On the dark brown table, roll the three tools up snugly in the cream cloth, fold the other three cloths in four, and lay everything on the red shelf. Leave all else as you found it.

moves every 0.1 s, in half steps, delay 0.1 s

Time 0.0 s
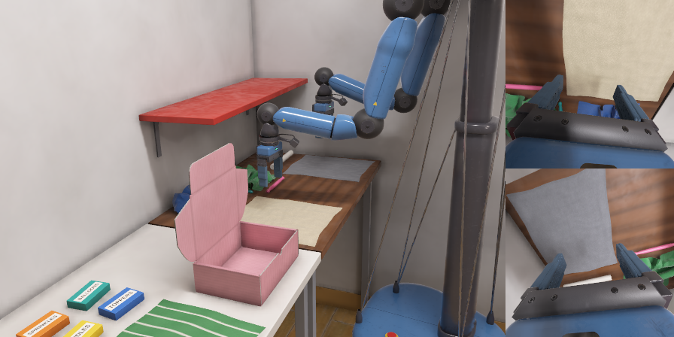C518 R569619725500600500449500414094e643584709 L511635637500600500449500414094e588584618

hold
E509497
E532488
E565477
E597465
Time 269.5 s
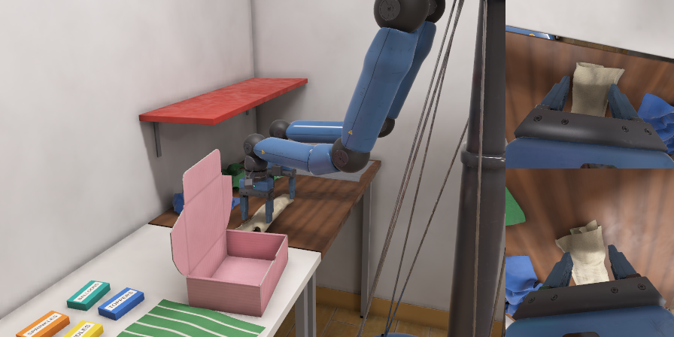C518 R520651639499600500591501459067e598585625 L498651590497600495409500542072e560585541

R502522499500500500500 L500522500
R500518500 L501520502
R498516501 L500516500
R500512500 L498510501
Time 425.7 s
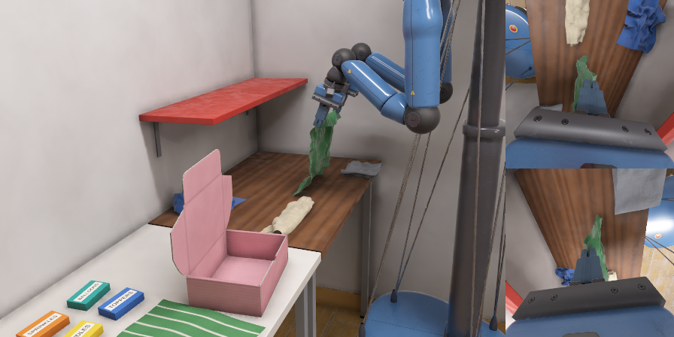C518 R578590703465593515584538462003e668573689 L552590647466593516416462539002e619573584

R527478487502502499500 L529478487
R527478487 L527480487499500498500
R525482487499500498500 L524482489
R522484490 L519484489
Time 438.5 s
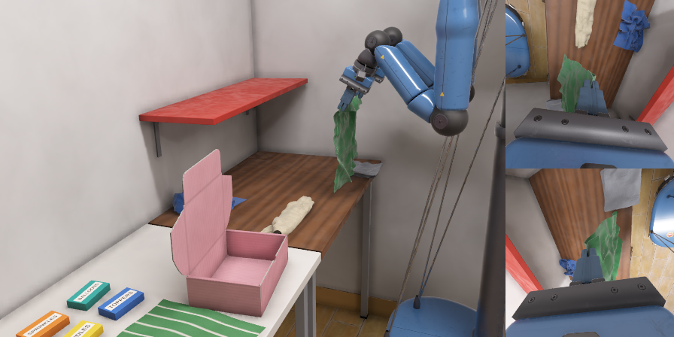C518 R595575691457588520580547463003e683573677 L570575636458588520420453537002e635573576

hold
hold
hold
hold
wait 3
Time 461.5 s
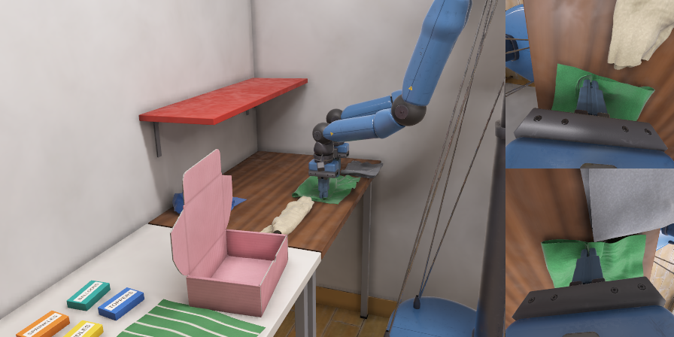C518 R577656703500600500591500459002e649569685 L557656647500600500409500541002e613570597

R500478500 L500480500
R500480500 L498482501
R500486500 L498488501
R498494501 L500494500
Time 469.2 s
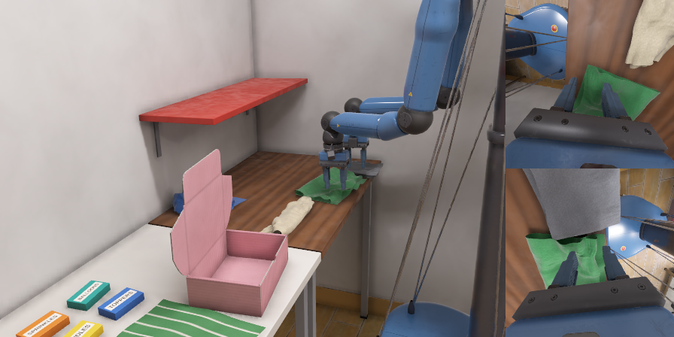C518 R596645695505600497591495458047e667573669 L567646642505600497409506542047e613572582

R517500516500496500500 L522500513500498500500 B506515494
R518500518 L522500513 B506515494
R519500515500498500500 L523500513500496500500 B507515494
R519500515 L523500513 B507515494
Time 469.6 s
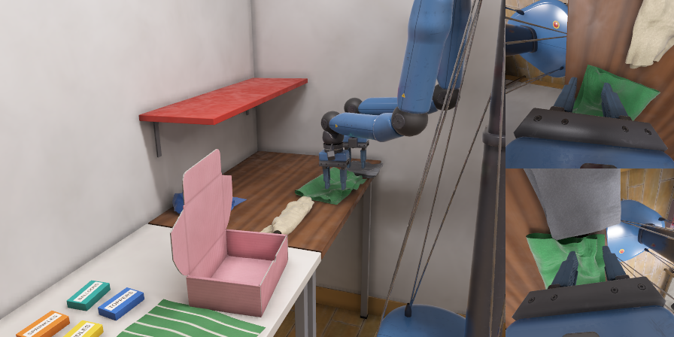C518 R596645695505600498591495458047e665573664 L567646642505600497409506542047e608572578

R517498516500498500500 L523500513 B506515494
R516498517 L523500513500498500500 B506515495
R517500516500498500500 L521498514 B506514495
R518500513 L521498514500498500500 B506514495
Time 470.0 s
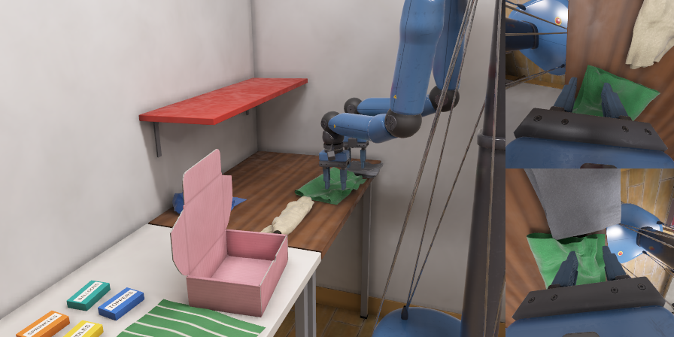C518 R595645695504600497591495458047e662573658 L567646642505600497409506542047e603573575

R517500514502498499500 L520500512 B505513495
R515500515502496499500 L517500511500498500500 B505513495
R514500513 L518500511 B505512495
R513500511 L518500511502498499500 B505511496
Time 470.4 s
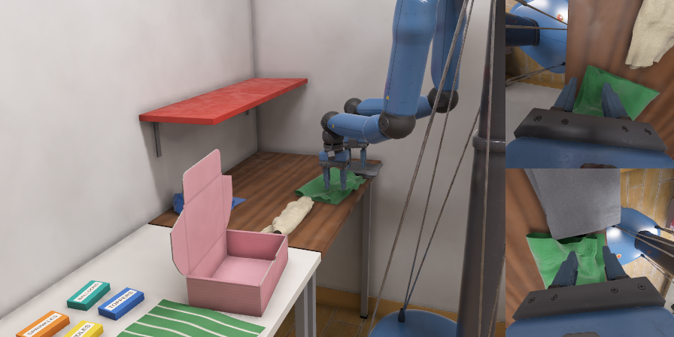C518 R596645695505600498591495458047e659573653 L567646642505600497409505542047e598572572

R510498510500498500500 L515500510 B504510496
R510498510 L514498508500498500500 B504509496
R510500510 L511498507 B503508497
R509500508 L510500506 B503506498
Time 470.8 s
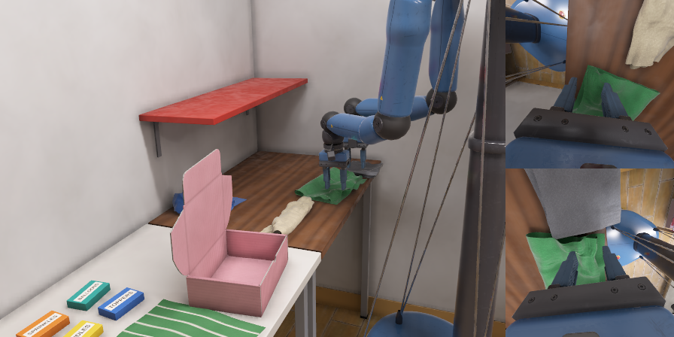C518 R595645695505600498591495458047e656573649 L567646642505600498409505542047e594572570

R507500505 L507500505 B502505498
R505500504 L507498505 B502504498
R505500504500498500500 L505498504 B501504499
L504500502500498500500
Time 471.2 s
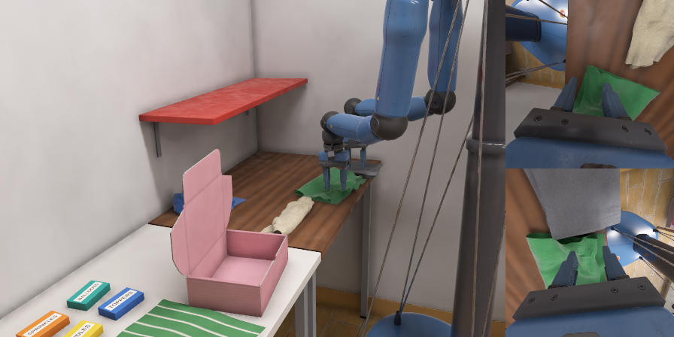C518 R595645695505600498591495458047e654573647 L567646642505600497410506542047e591572570

hold
hold
hold
R500498500500504500500 L499498503500504500500
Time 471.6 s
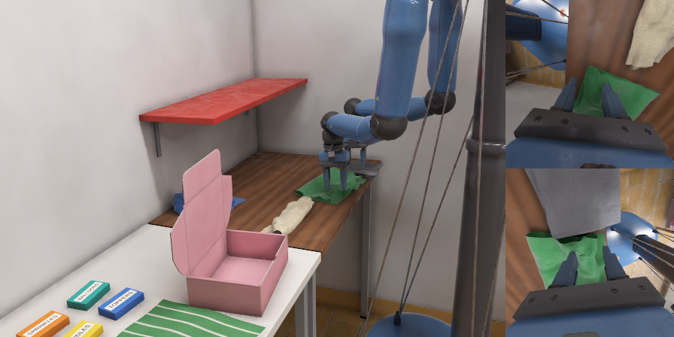C518 R596645695505600498591495459047e654573647 L567646642505600497409506541047e591572569

R498496497501508502503 L496496505500508500500
R496492493502516503500 L492492510500516500500
R494490490500524504505 L489488513502524499503
R493488488500530504500 L487486517502530499500
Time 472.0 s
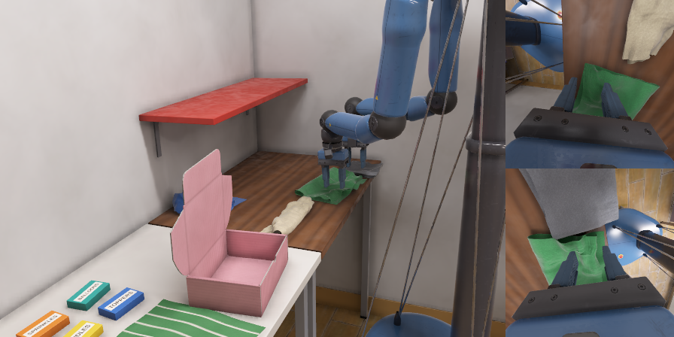C518 R595644694503600498587497450052e655573646 L566645644505600497413505550047e591572571

R493486488500532504500 L486484520502532499505
R492486486501534506500 L485484523502534499500
R492488486501534506504 L488486523502534499500
R492488486501534506500 L489484525502534499500
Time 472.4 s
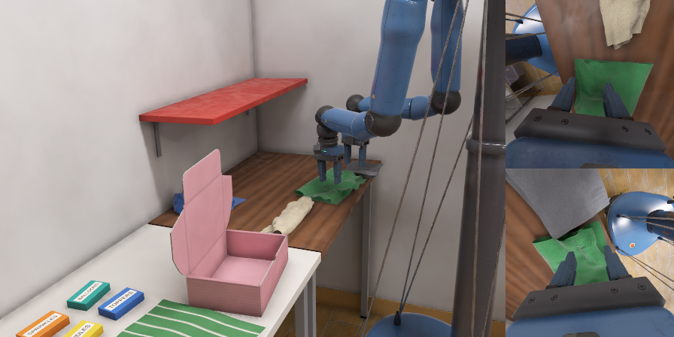C518 R593641691498600499571500430056e657573644 L563642648505600497429505570052e589571575

R489486486501534506500 L488484523502534499500
R489488486501534506500 L487486526503534501500
R491490485501534506504 L488488528503534501504
R490488483501534506500 L490488527502534499500
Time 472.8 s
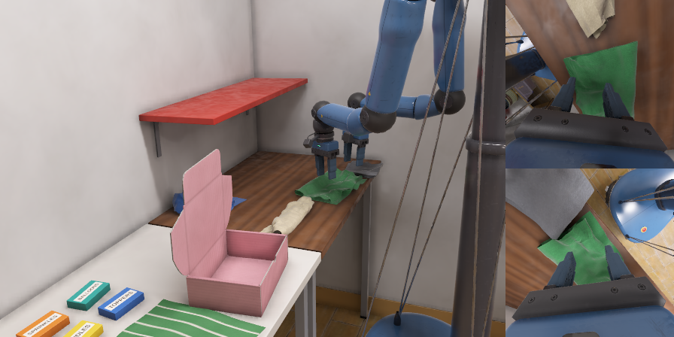C518 R591638688494600501551504414060e660573643 L560638654505600498450504586052e587570580

R489490486500534504500 L492488526502534499506
R489490486500534504500 L491488528502534499500
R490490483500536504503 L491490528502534499507
R489492481499536505500 L491490528502534499500
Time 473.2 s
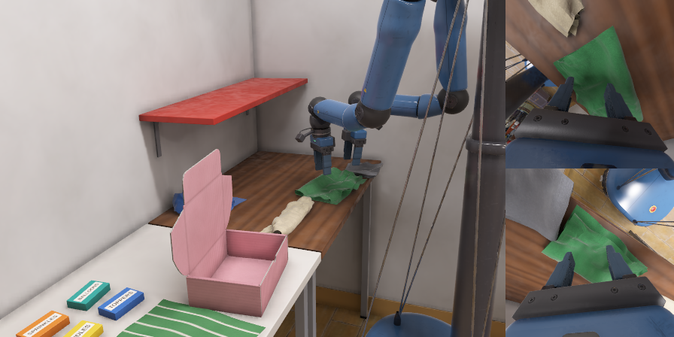C518 R589636684491599504526506404063e663572642 L558636660505600498474504597059e584568586

R487492482499534505500 L492490530502534499500
R487490482498534504500 L495492531502534499500
R488492479498534504503 L496492533502536499504
R488492479499534505500 L497492534502536499500
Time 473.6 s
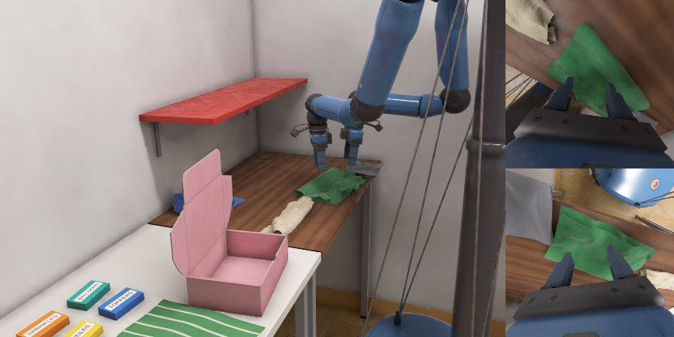C518 R585634679489599506495506400066e665572643 L556634668505600497505502600063e581564595

R488492479497534506500 L498492536502534499500
R488492479496534505500 L498492536502534499500
R488494479498534504503 L499492538502534499505
R485494479498534504500 L499492538500534500500
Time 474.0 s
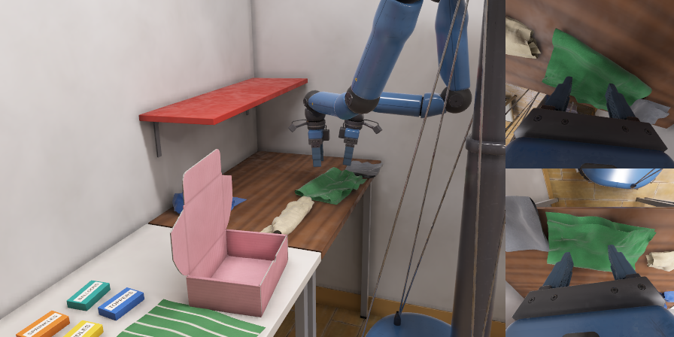C518 R583632676487599507472504404069e666572644 L556633675506600497528501596068e580560601

R485494479498534504500 L499494538502534499500
R488494479498532504500 L500494535501532497500
R489496481498526504500 L502496531501526497500
R492496486498518504500 L502496522502518499500
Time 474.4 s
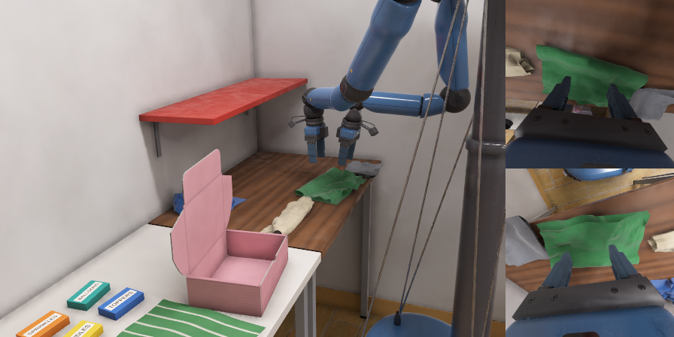C518 R580631671486599509449501414069e666572646 L556631683506600496551501586068e578553611

R496498493499512503500 L500498512501510502500
R498498497 L501498506501504502500
L501500502500502500500
hold
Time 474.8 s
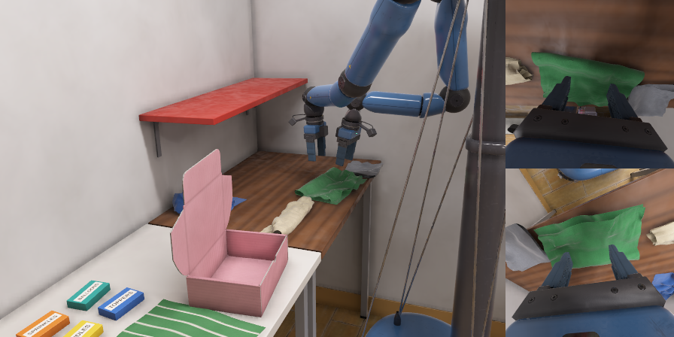C518 R579631669485598510443500418069e666572646 L556631685505600496557500582068e577550615

hold
R500502500
R500510500e498510501 L500508500e499510498
R500524500e498526501 L502524499e499526498
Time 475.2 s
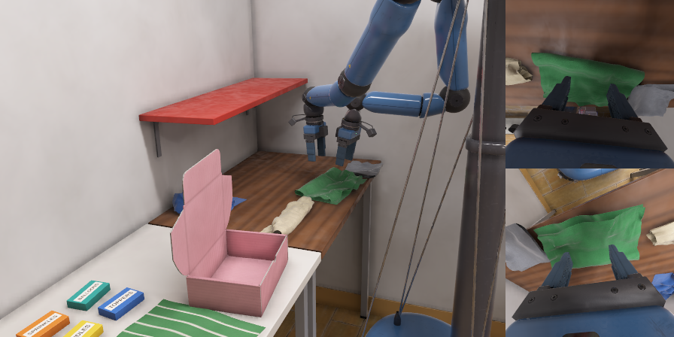C518 R579631670485598510443500418069e666572646 L556631686505600496557500582068e577550615

R500538500e498538501 L502538499e500538500
R500548500e500542500 L500548500e499538503
R500548500e500542500 L498548501e498538504
R500544500e500542500 L500544500e498540501
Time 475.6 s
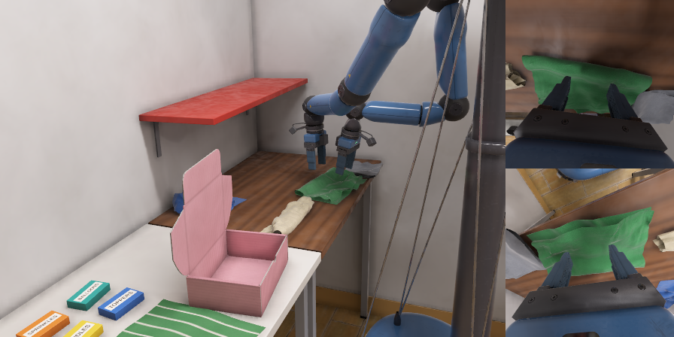C518 R579641670486598510443500418069e666579646 L556641685505600496557500582068e577556615

R502540499e500542500 L500540500e500542500
R502538499e500542500 L500538500e499542498
R500530500e498542501 L500530500e500544496
R500516500e498528501 L500516500e501534495
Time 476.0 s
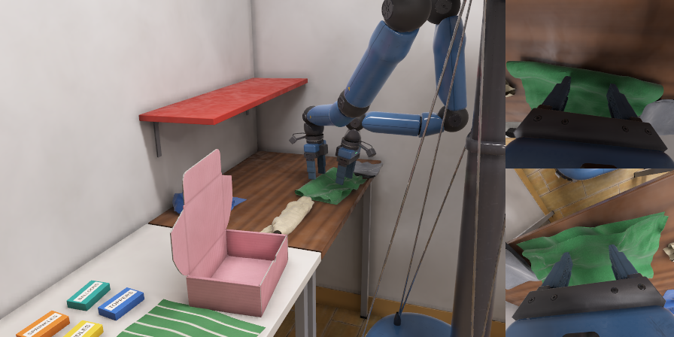C518 R579650669486598510443500418069e666588646 L556650685505600496557500582068e577566616

hold
hold
hold
hold
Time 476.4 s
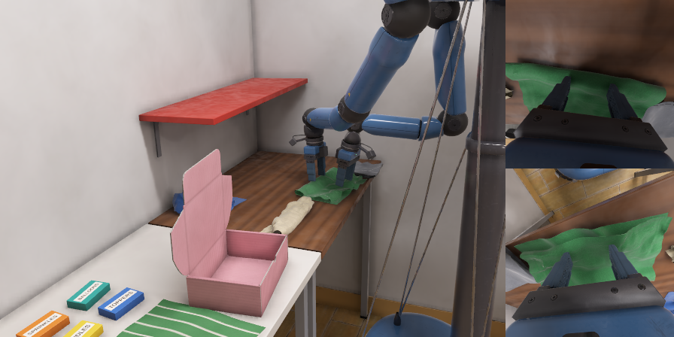C518 R579651670486598510443500418069e666592646 L556651685505600496557500582068e577570615

R497504499500502500500 L500506500
R494510501 L501510502500502500497
R493518504500504500500 L500516504502504499500
R495522503499506498500 L500520504502506499500
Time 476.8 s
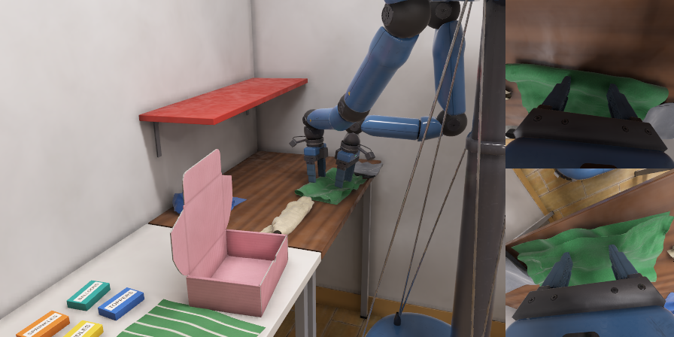C518 R578653670486598510442500418069e665592646 L556653686506600496558500581068e577569616

R497520502 L499520503
R498518501500502500497 L501518502
R502516499501500502509 L500516500500500500500
R501512497 L501514497
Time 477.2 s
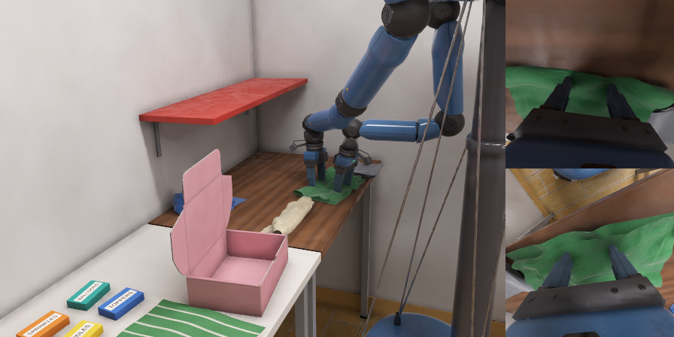C518 R578657670486599510440500420069e663592647 L556657686506600496560500580065e576566619

R502508499500500500500 L500510500
R502510499
L499508498
hold
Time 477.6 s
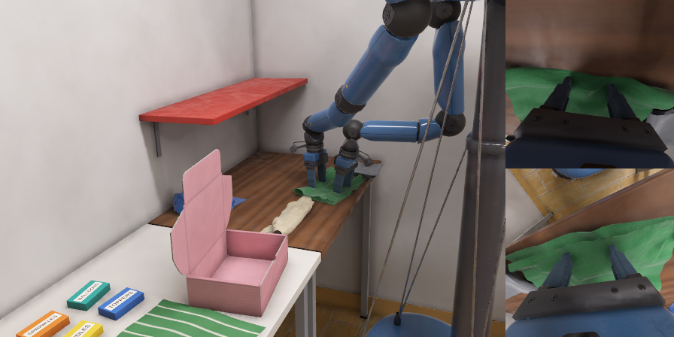C518 R578657670486598511440500420068e663592647 L556658686506600497560499580065e575564621

hold
R500510500499500498492 L499508498497500499494
hold
hold
L499508498500500500500
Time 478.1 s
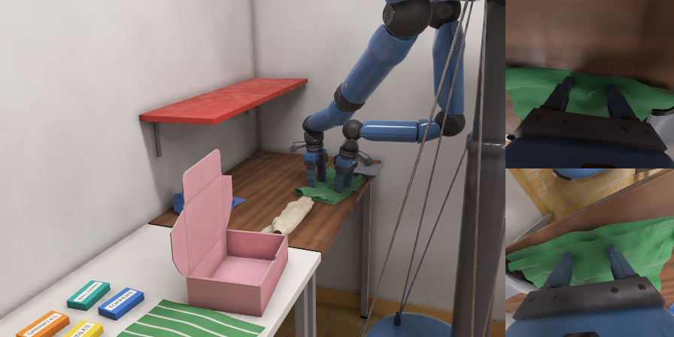C518 R577657670486598511440500420060e663592647 L556658687506600496560500580065e575562622

R503510501
L500508496
R503510501499500498493 L500508496499500498492
hold
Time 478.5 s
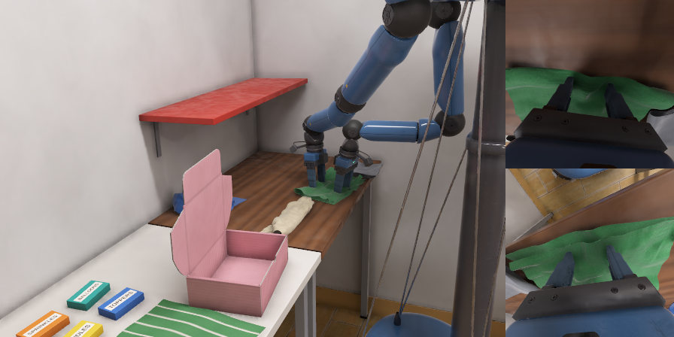C518 R577657670486598511440500420055e663592647 L556658687506600497560499580053e575563621

hold
L500510496498498501500
R501510502500500500493 L500508496498498501493
hold
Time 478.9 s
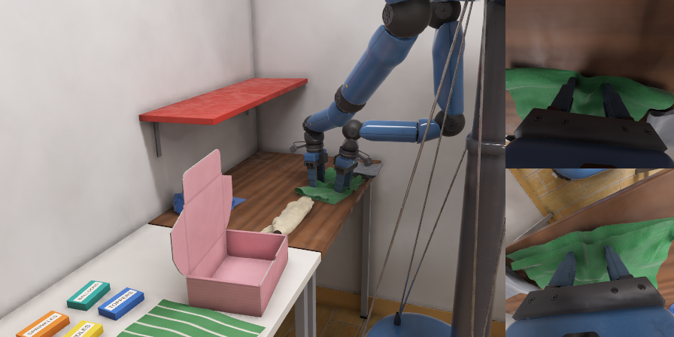C518 R577657670486598510440500420048e663592647 L556658687505600496560500580046e575563621

hold
hold
R503510501499500498492 L500508496499500498493
hold
hold
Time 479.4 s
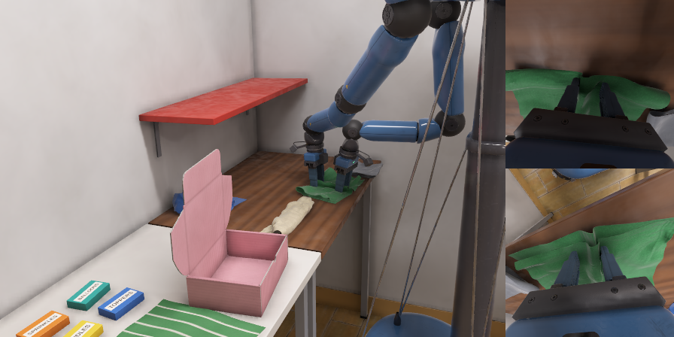C518 R577657670486598510440500420040e663592647 L556658687506600497560499580039e575564621

hold
R503510501500502500493 L500508496497500499493
hold
R503510501499500498492 L501508497500500500493
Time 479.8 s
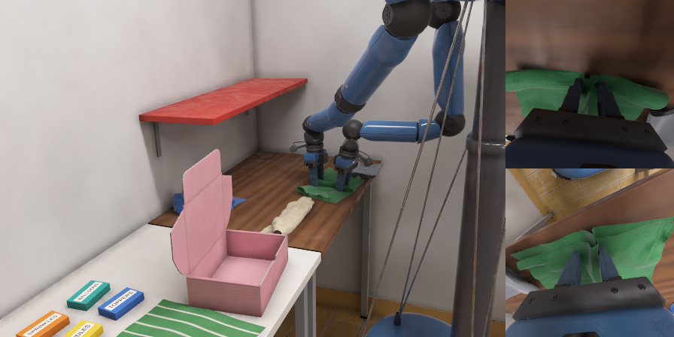C518 R577657670486598511440500420034e663592647 L556658687506600496560500580032e575563621

hold
R503510501499500498492 L500508496497500499493
hold
hold
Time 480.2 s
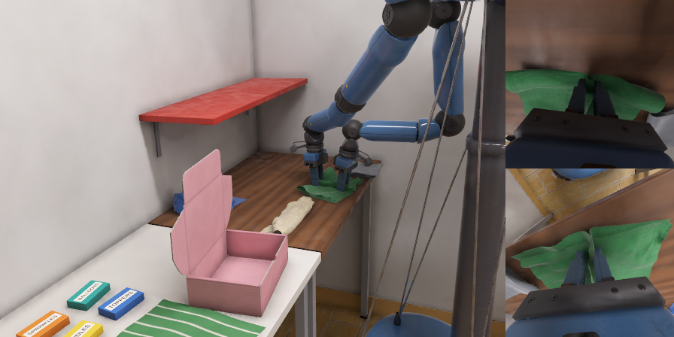C518 R577657670486598510440500420020e663592647 L556658687506600496560500580019e575563621

R503510501500500500491 L498508497500500500492
hold
hold
R504512502
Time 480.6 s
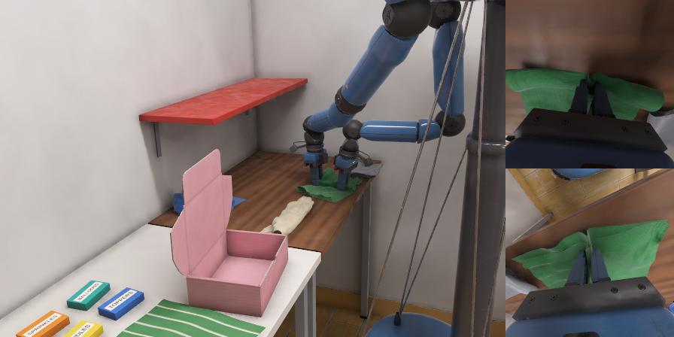C518 R577657670485598510440500420013e663592647 L556658687505600497560499580014e575564621

L501508497
R504510502499500498496
R504510502499500498490 L499508498497500499493
R504510502501500497495 L499508498497500499493
L501508497499500498493
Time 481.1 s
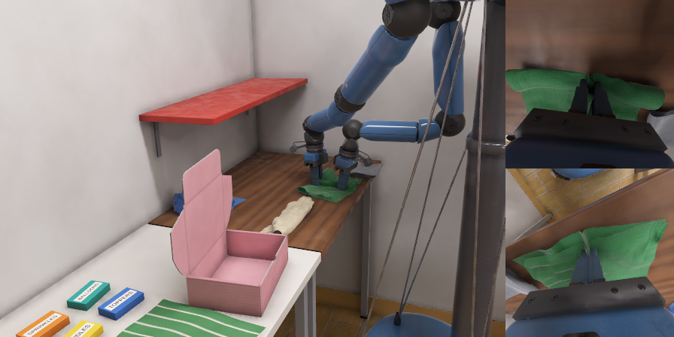C518 R577657670485598510440499420004e663592647 L556658687506600496560500580014e575563622

L500508496500500500494
hold
L499508498
hold
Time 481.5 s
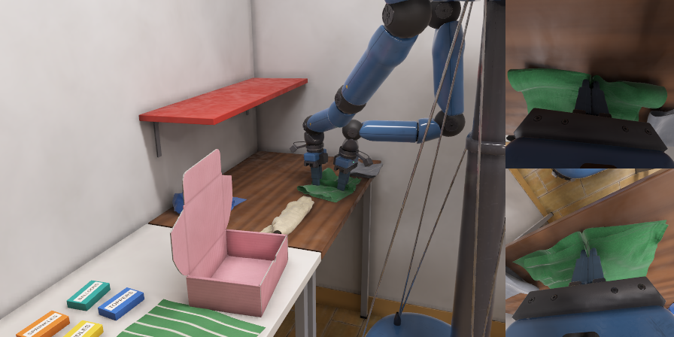C518 R577657670486598511440500420004e663592647 L556658686505600496560500580005e575563621

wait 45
R499500503500500500500 L499502503
hold
hold
R500502500
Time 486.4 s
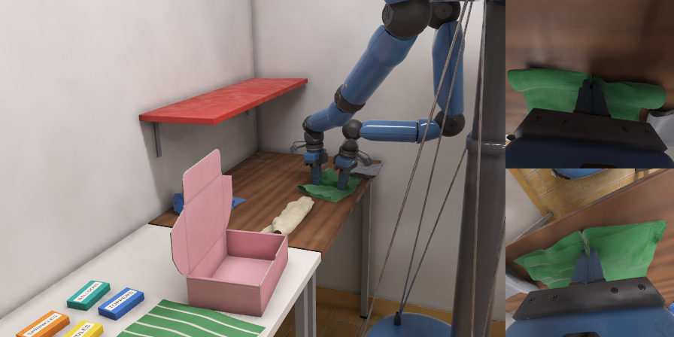C518 R577657670485598511440500420004e663593647 L556658687506600496560500580005e575563622

hold
R500500500 L500500500
hold
hold
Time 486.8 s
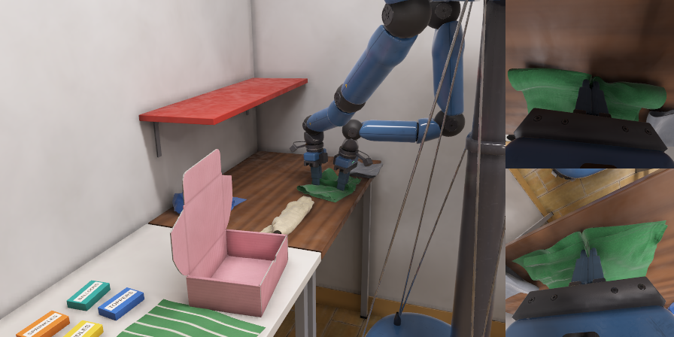C518 R577657670486598511440500420004e663592647 L556658687506600496560500580005e575563621

hold
L500500500
R500500500
L500500500
hold
R500500500500500500505 L500500500500500500505
hold
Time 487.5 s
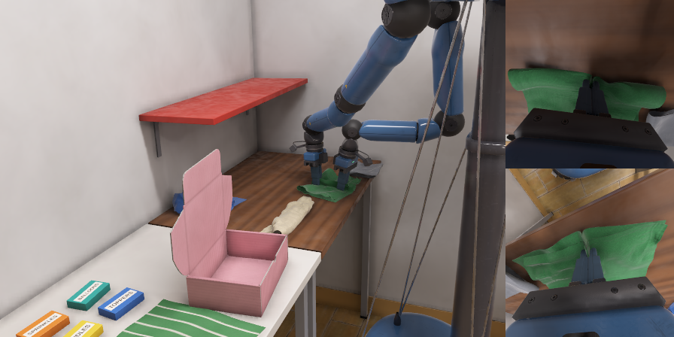C518 R577657670486598511440500420004e663592647 L556658687506600496560500580005e575563621

hold
R500500500500500500497 L500500500500500500497
hold
hold
hold
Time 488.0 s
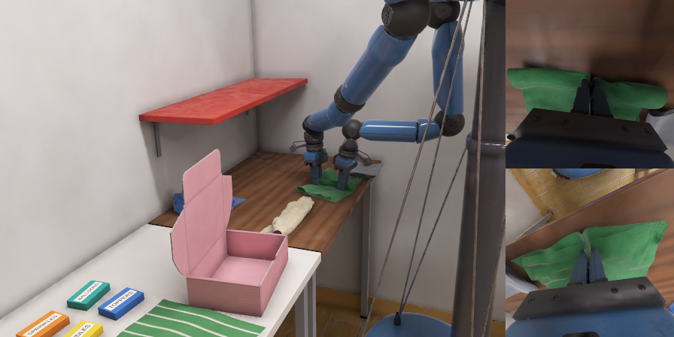C518 R577657670486598511440500420008e663592647 L556657687506600496560500580010e575563621

R500500500500500500505 L500500500500500500503
R500500500500500500495 L500502500500500500495
hold
hold
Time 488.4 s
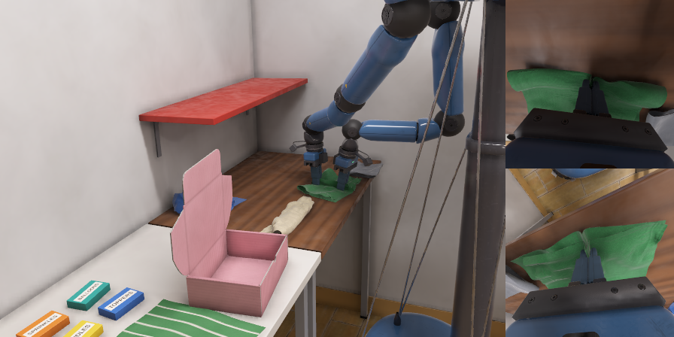C518 R577657670486598511440500420007e663592647 L556658687506600496560500580009e575563622

hold
hold
hold
hold
hold
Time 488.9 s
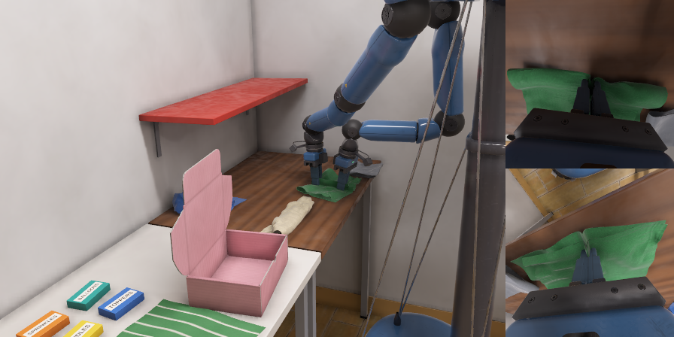C518 R577657670486598511440500420003e663592647 L556658687506600496560500580009e575563622

hold
hold
hold
R502502499 L501500497
R504502500499500498500 L500500496
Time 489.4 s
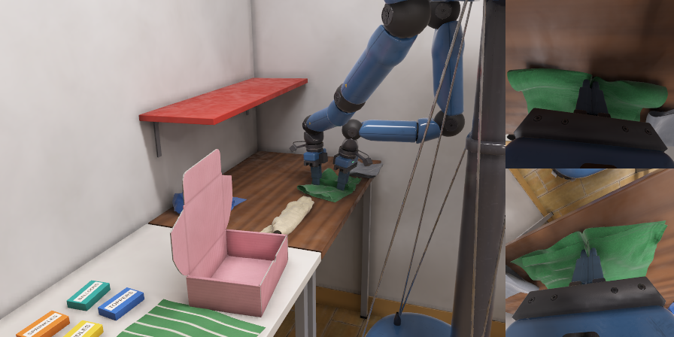C518 R577657670486598511440500420003e663592647 L556658687506600496560500580004e575563622

R504490500499502498500 L500488496
R500476500 L499476498500502500500
R497466499500502500500 L500466500
R498462501 L500462500
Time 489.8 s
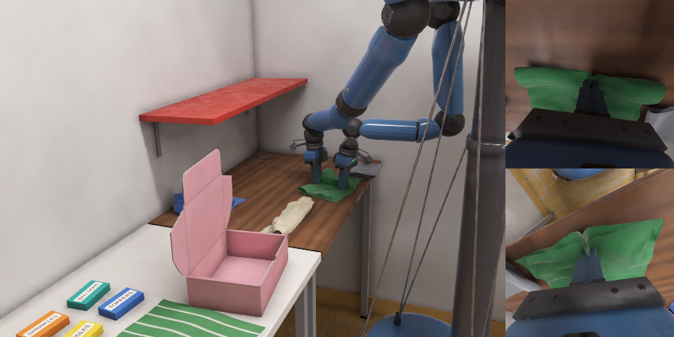C518 R577654670486599510439500420003e663592647 L556654686506600496561500580004e576568617

R500460500 L500460500
R500460500500498500500 L500460500
R500460500 L500460500500498500500
R500460500500498500500 L499460498500496500500
